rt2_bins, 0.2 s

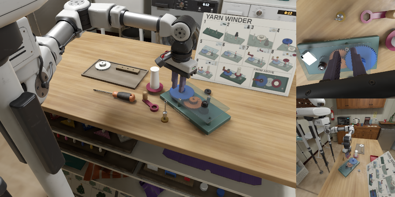R 615 -290 948, -1 0 -100, 40 92 0, 21. Base. Camera -60 -451 1470, 71 29 -64, 37 -93 -1

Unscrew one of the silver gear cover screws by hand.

0 136 124 115 128 129 46 205 128 128 128
